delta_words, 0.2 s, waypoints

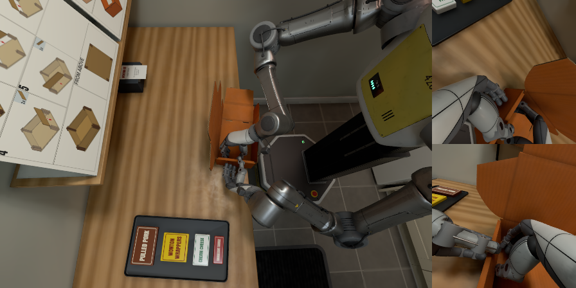R 89 777 229, -4 93 -36, -96 7 28, 32, tips 15 27 134, 24 77 136, 6 73 135, -11 74 131. L 89 736 192, -2 25 97, 53 -82 22, 50, tips 13 -19 134, 25 -86 136, 7 -86 135, -11 -83 131. Base. Camera 814, 3 94 34, 100 -3 0

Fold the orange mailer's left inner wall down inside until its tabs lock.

R right 2 down 2 near 8 tipnear 1 ccw 1 tipright 1 close 3t500502500i502497500m500500500r500501500 L right 4 down 2 away 14 tipaway 2 cw 2 close 15t500500500i500504500m500507501r500499500 B500500500
